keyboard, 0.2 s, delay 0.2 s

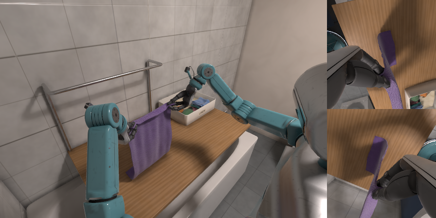R 28 380 673, -91 25 -32, 23 97 8, 0, tips 13 37 126, 21 49 125, 4 50 126. L -127 380 509, 27 25 93, 7 -97 24, 0, tips 14 -42 126, 22 -54 126, 4 -51 127. Base. Camera 762, -1 51 86, 100 1 0

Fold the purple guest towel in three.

R> d10 f13 s11 q1 l1 L> d11 f12 s10 k1 e1 j1
